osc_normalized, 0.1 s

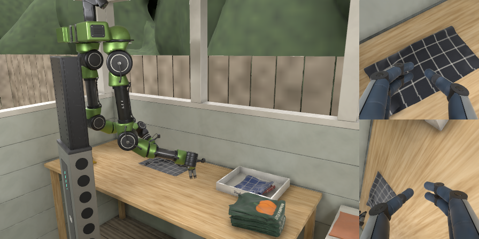R 487 -230 907, 36 35 -87, -41 -78 -48, 20, tips 0 -19 145, 12 18 146, -12 18 146. L 510 193 902, 58 -4 -81, -26 -96 -14, 20, tips 0 19 145, 12 -18 146, -12 -18 147. Base. Camera -479 -1557 1659, 54 81 -25, 83 -56 -2

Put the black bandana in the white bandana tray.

[0.000, 0.000, 0.000, 0.000, 0.000, 0.000, 0.68, 0.000, 0.000, 0.000, 0.000, 0.000, 0.000, 0.000, 0.000, 0.000, 0.000, 0.000, 0.000, 0.000, 0.000, 0.000, 0.68, 0.000, 0.000, 0.000, 0.000, 0.000, 0.000, 0.000, 0.000, 0.000, 0.016, -0.008, -0.033]
